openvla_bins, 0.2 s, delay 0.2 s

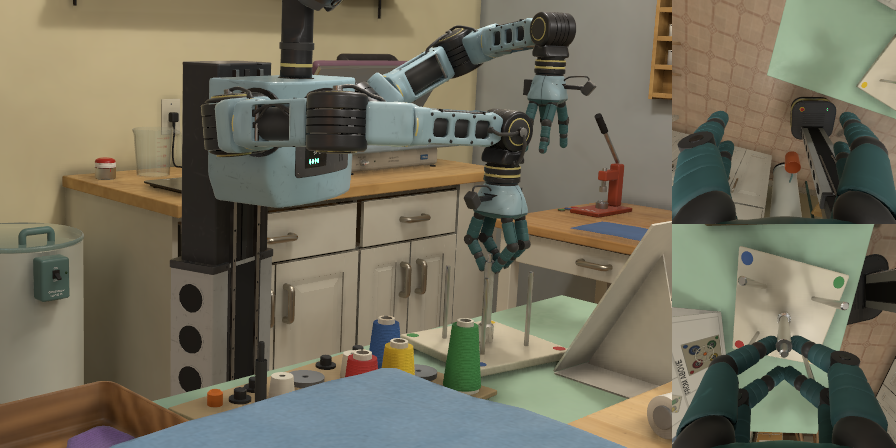R 266 64 1697, -4 98 18, -73 -15 67, 9, tips 19 -13 130, 19 13 131, -19 5 128, -19 -5 128. L 411 -159 2016, -3 98 19, -49 15 -86, 112, tips 19 66 131, 19 -66 131, -19 -66 131, -19 66 131. Base. Camera 524, 3 -98 -19

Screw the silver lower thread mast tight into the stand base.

128 129 122 126 216 144 0 128 128 128 128 128 128 128 128 128 128 128 128 128 128 128 128 128 128 255 128 128 128 128 128 128 128 128 128 128 128 128 128 128 128
